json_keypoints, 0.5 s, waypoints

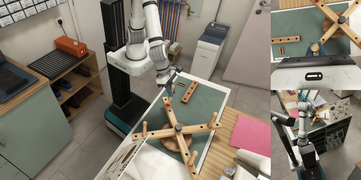R 508 -245 169, 42 5 -91, 12 -99 0, 15. Base. Camera 783 -826 820, -47 52 -71, 76 65 -2
{"arm": {"points": [458.1, -251.6, 278.2, 506.0, -227.5, 169.4, 510.2, -262.6, 169.2]}, "base": [0.0, 0.0, 0.000]}

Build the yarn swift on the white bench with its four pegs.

{"arm": {"points": [457.6, -259.7, 266.2, 506.3, -243.4, 157.3, 508.7, -263.7, 157.3]}}
